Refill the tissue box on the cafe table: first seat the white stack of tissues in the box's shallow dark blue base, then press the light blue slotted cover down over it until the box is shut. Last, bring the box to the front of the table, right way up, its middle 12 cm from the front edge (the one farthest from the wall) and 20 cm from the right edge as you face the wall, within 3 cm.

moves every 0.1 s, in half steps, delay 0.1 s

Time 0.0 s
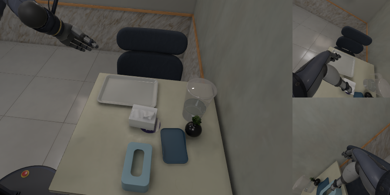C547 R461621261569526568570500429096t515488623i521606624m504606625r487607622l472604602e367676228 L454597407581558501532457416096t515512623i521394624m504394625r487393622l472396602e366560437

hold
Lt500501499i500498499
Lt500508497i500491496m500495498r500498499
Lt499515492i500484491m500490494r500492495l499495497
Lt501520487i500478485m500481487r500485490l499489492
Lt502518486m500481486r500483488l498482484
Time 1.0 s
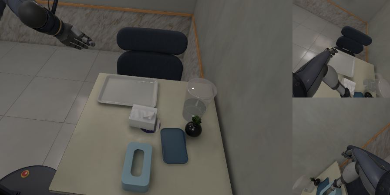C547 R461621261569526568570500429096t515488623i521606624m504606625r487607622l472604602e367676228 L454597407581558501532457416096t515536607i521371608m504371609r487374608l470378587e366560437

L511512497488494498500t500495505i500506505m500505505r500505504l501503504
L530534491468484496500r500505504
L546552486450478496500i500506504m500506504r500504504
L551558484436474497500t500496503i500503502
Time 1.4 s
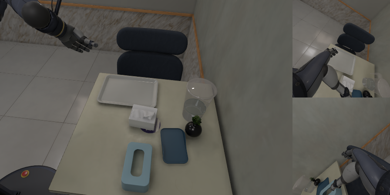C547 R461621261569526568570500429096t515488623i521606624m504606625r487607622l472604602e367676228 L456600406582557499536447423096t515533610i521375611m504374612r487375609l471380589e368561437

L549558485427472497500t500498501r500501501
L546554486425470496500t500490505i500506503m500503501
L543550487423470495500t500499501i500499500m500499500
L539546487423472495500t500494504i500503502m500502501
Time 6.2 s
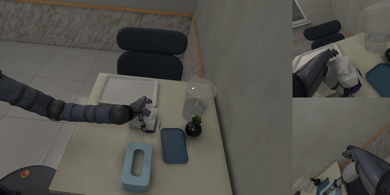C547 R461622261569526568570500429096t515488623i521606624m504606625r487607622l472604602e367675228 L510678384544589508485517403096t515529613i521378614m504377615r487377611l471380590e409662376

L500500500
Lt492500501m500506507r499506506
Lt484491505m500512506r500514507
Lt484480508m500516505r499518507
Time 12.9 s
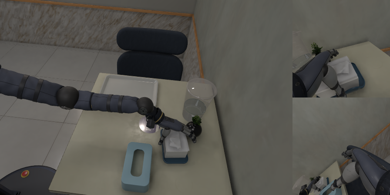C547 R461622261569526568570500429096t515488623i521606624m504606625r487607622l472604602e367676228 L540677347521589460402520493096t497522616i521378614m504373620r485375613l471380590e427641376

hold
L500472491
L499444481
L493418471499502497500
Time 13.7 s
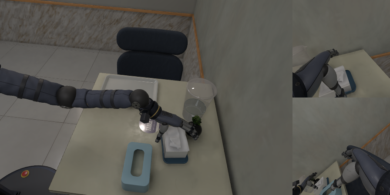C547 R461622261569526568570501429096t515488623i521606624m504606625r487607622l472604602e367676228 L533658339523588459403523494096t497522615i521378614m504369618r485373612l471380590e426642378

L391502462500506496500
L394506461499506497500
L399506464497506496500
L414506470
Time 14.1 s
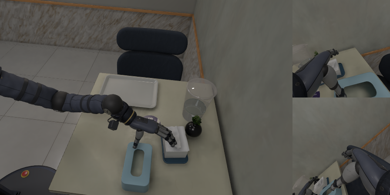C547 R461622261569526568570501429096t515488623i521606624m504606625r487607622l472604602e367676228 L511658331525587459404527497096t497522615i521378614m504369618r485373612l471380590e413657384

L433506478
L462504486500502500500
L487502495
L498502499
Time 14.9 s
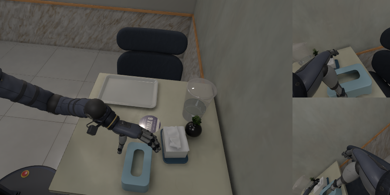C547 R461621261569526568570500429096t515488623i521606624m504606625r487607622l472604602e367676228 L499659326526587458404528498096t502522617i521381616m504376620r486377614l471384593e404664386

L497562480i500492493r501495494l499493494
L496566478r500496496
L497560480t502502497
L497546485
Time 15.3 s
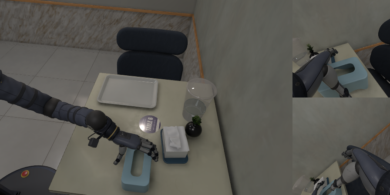C547 R461622261569526568570500429096t515488623i521606624m504606625r487607622l472604602e367676228 L498672322525587458404527500096t514533611i521374610m504374612r487373608l470378587e400667384

L498524490
L499508497
hold
hold
hold
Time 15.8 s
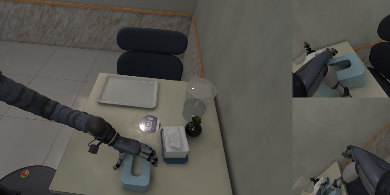C547 R461621261569526568570500429096t515488623i521606624m504606625r487607622l472604602e367676228 L498677321525587458404527499096t515533609i521374610m504373611r487372608l470378587e398669382

Lt493498503m500506507r498506507
Lt485487509m500509507r499510508
Lt486477511m500514506r499518508
Lt490477509m500517505r500518507
Lt497476506m500516504r501519506
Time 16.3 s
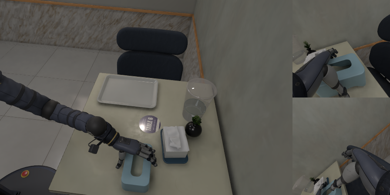C547 R461622261569526568570500429096t515488623i521606624m504606625r487607622l472604602e367676228 L498677321525587458404527499096t503522617i521374610m504382618r486383615l470378587e398669382

Lt496484503m500514504r501519504
Lt492487499m500515503r501518504
L500502500499500502500t495489500m500516503
Lt496487500m500517502
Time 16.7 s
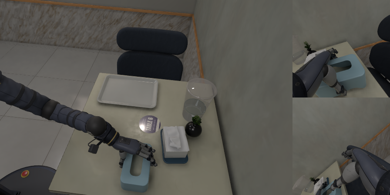C547 R461621261569526568570500429096t515488623i521606624m504606625r487607622l472604602e367676228 L498677321526587458404528499096t498513619i521374610m504392621r486391618l470378587e398669382

Lt497486502m500518501
Lt498484503m500519500r500510502
hold
L500500500
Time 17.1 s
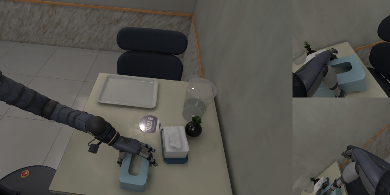C547 R461621261569526568570500429096t515488623i521606624m504606625r487607622l472604602e367676228 L498676321526587458404528499096t495516616i521374610m504398623r487396619l470378587e398669382

L500478500
L502450501
L504420500500496500500
L507406504
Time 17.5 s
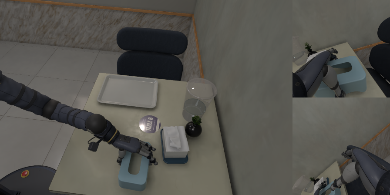C547 R461622261569526568570501429096t515488623i521606624m504606625r487607622l472604602e367676228 L498672321525587458404527499096t495517616i521374610m504399623r486396619l470378587e400668382

L526410519500494500500
L551424536500494500500
L573454550500494500500e549452510
L585482561500492500500e541454513
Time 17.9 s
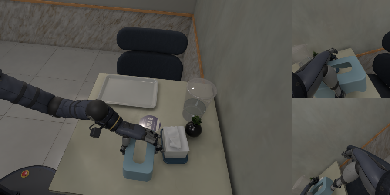C547 R461621261569526568570500429096t515488623i521606624m504606625r487607622l472604602e367676228 L504654325527587459404527495096t495517616i521374610m503399623r486396619l470378587e410661381

L590498566500492500500
L588500565501492498500
L587500562501492498500
L583502560501492498500
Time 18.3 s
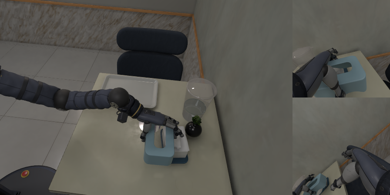C547 R461622261569526568570500429096t515488623i521606624m504606625r487607622l472604602e366675228 L523651338528587461404527490096t495517616i521374610m503399623r486396619l470378587e418651383

L568508550
L551514536500496500500
L526512519
L508504506501498498500
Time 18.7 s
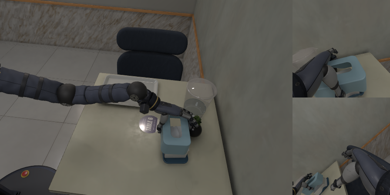C547 R461622261569526568570500429096t515488623i521606624m504606625r487607622l472604602e366675228 L537653348529587461404526487096t495517616i521374610m503399623r486396619l470378587e425642381

L500500500
hold
L501502498
L508512498498496499500
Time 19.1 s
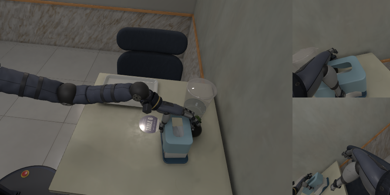C547 R461621261569526568570500429096t515488623i521606624m504606625r487607622l472604602e366675228 L539654349530587462405527486096t495517616i521374610m503399623r486396619l470378587e426641381

L513524498496494498500
L508538498497494496500
L503548499499496497500
L500554500
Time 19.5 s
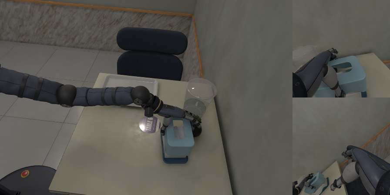C547 R461622261569526568570501429096t515488623i521606624m504606625r487607622l472604602e366675228 L541658349533586462406528483096t495517616i521374610m503399623r486396619l470378587e425642379

L500552500500498500500
L500546500
L498536499
L498520499
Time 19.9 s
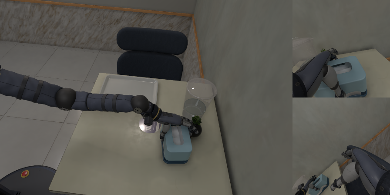C547 R461622261569526568570500429096t515488623i521606624m504606625r487607622l472604602e366675228 L541669349533586462406528481096t495517616i521374610m503399623r486396619l470378587e424646378

hold
hold
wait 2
L500500500
L501506503500502500500
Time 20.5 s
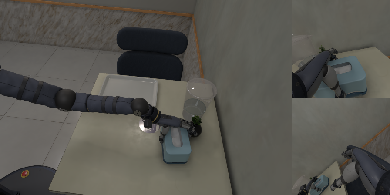C547 R461622261569526568570500429096t515488623i521606624m504606625r487607622l472604602e366675228 L541672348534586462406528481096t495517616i521374610m503399623r486396619l470378587e423646377

L499510502
L500510500
L500510500
L500510500
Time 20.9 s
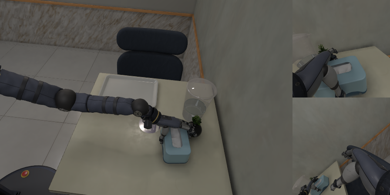C547 R461622261569526568570500429096t515488623i521606624m504606625r487607622l472604602e366675228 L541674349533586461406528482096t495517616i521374610m503399623r486396619l470378587e423646377

L500516500
L498520499
L497524501
L497528501
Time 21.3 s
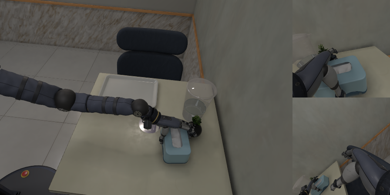C547 R460621261569525568570500429096t515488623i521606624m504606625r487607622l472604602e366675228 L541674349534586462406529482096t496517616i521374610m504399623r486396619l470378587e423646377

L497532501
L496536500
L496540500
L496544498
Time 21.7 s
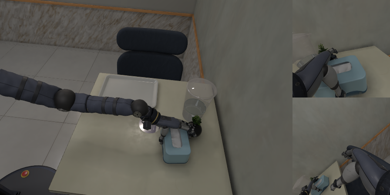C547 R460621261569525568570500429096t515488623i521606624m504606625r487607622l472604602e366675228 L541675349534586462406529482096t496517616i521374610m504398623r487396619l470378587e423646377

L496546498
L496550500
L504504500
hold
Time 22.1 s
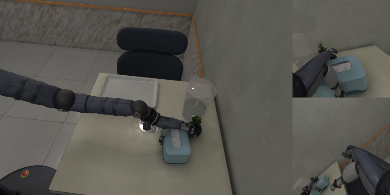C547 R460621261569525568570500429096t515488623i521606624m504606625r487607622l472604602e366675228 L540676349534586462406530483096t496516616i521374610m504397623r487394618l470378587e423646377

L503504499
Lr500509502
hold
hold
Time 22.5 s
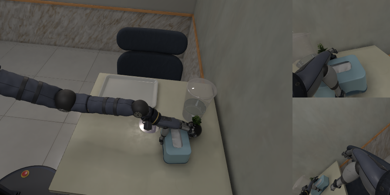C547 R461621261569526568570500429096t515488623i521606624m504606625r487607622l472604602e367675228 L541675349534586462406529482096t496517616i521374610m504398623r487395619l470378587e423646377

L497486501
L493468501
L478452499
L454452498
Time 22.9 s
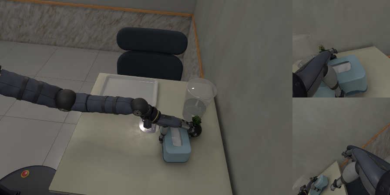C547 R461622261569526568570501429096t515488623i521606624m504606625r487607622l472604602e367675228 L540672349533586462406528482096t495517616i521374610m503398623r486395619l470378587e423647378

L425468496
L406484498499500502500
L395496496
L392498495
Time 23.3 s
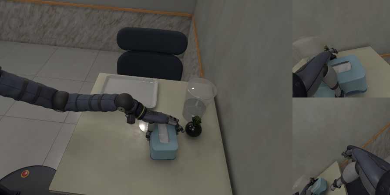C547 R461622261569526568570501429096t515488623i521606624m504606625r487607622l472604602e366675228 L523666348533586462406528481096t495517616i521374610m503398623r486396619l470378587e413656384

L390498494
L390498494
L392498495
L391498496e427526531
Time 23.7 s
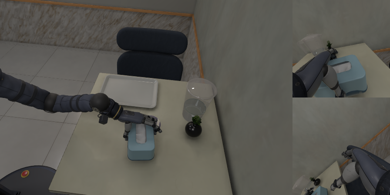C547 R461621261569526568570501429096t515488623i521606624m504606625r487607622l472604602e366675228 L500666347533586462406528481096t495517616i521374610m503398623r486396619l470378587e397667391

L390500494502502501500e425522530
L390500494e422520527
L390500494
L394500495
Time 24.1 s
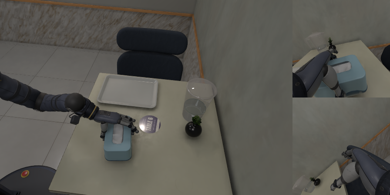C547 R461622261569526568570500429096t515488623i521606624m504606625r487607622l472604602e366675228 L477666346533586462406528482096t496517616i521374610m503398623r486396619l470378587e381673396

L400502497
L409508497
L431522497
L454534496
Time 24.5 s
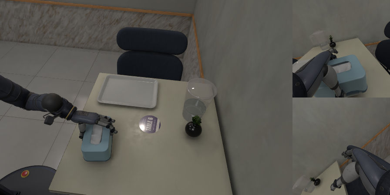C547 R461621261569526568570500429096t515488623i521606624m504606625r487607622l472604602e366675228 L457667345533586462406528482096t496517616i521374610m503398623r486396619l470378587e363675400

L477538497
L492530498
L497516501
L499506502
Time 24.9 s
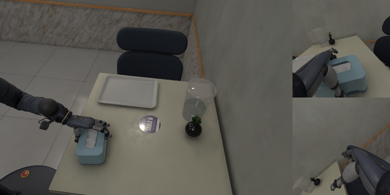C547 R461622261569526568570500429096t515488623i521606624m504606625r487607622l472604602e366675228 L452674345533586462406528482096t496517616i521374610m503398623r486396619l470378587e353675400

L500500500
L500498500
hold
hold
L500500500t499491502m500509500r500504501
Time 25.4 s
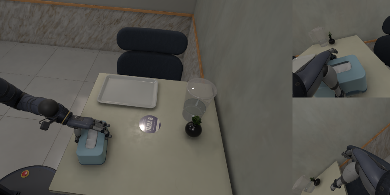C547 R461622261569526568570500429096t515488623i521606624m504606625r487607622l472604602e366675228 L452675345533587462406528482096t496517616i521374610m503398623r486396619l470378587e352675400

Lt499500500m500501500r500500501
Lt498501499i500498498m500499500r500499500l500499498
Lt501503499i500497497m500498500r500498500
Lt500504498m500497500r500497500
L500496500t506509498m500489498r500491498l500499499
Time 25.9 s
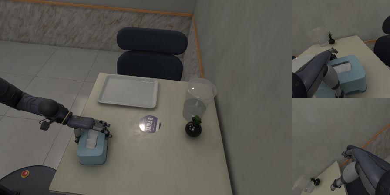C547 R461621261569526568570500429096t515488623i521606624m504606625r487607622l472604602e366675228 L452675345533587462406528482096t495518615i521372608m503396623r486393619l470377586e353675400

L500474504t514515493m501483492r501484491l500498499
L501450507t515511496m501482490r501482488
L505430512t513505498m501487491e553492515
L509418514t506500500m500493495e571488515
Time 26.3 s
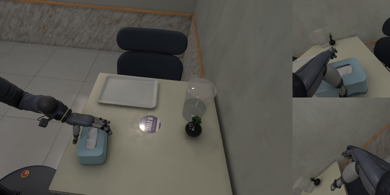C547 R461621261569526568570500429096t515488623i521606624m504606625r487607622l472604602e366675228 L453669346533587462406528482096t507533610i521371607m504380616r487378612l469375584e356675401

L519416515t506500500r500499499l500499499e585484511
L531420514t499500499i500502502m500499499l500499500e590480505
L534432513t501500499i500503503l501502502
L529446513l501502503
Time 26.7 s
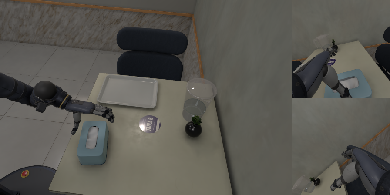C547 R461621261569526568570500429096t515488623i521606624m504606625r487607622l472604602e366675228 L457652349533587462406528482096t515533610i521371607m504373611r487372607l469375583e372672403

L517468507
Lt501500500
hold
hold
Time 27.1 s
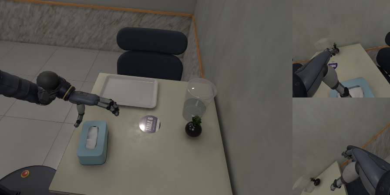C547 R461622261569526568570500429096t515488623i521606624m504606625r487607622l472604602e366675228 L461645350532587462405528482096t515533609i521374610m504373611r487372607l470377586e382669403

hold
hold
hold
hold
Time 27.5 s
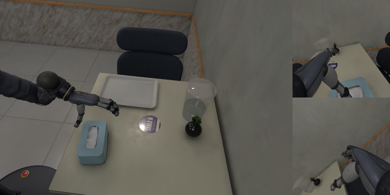C547 R461622261569526568570500429096t515488623i521606624m504606625r487607622l472604602e366675228 L461645350532587462406528482096t515533609i521374610m504373611r487372607l470377586e381669403

hold
hold
hold
hold
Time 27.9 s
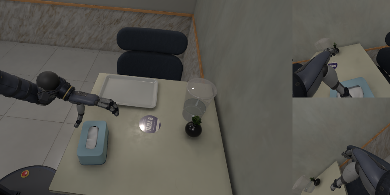C547 R461622261569526568570500429096t515488623i521606624m504606625r487607622l472604602e366675228 L461645350533587462406528482096t515533609i521374610m504373611r487372607l470377586e381669403

done
